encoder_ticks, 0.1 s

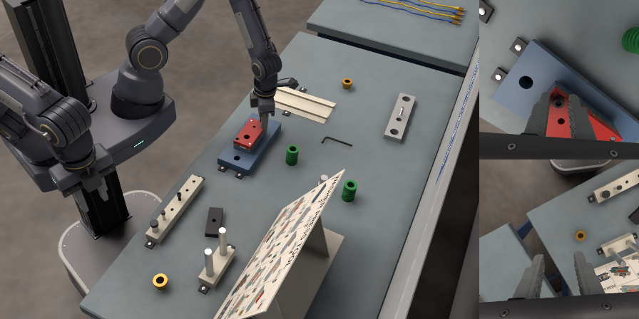R joints -16 19 -5 89 -18 77 17, 459 -196 349, 0 0 -100, 2 100 0, 35. L joints 65 30 28 115 -55 36 -123, 316 437 79, 0 0 -100, 81 -59 0, 22. Torso joints 584. Base. Camera 1139 -385 1165, -51 44 -74, 66 75 0
1863,2265,1987,3063,1839,2919,2245,35,2787,2393,2367,3361,1426,2457,653,22,584,0,0,2048

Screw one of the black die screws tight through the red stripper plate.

1863,2265,1987,3063,1839,2919,2245,35,2781,2391,2360,3362,1431,2454,716,22,584,0,0,2048
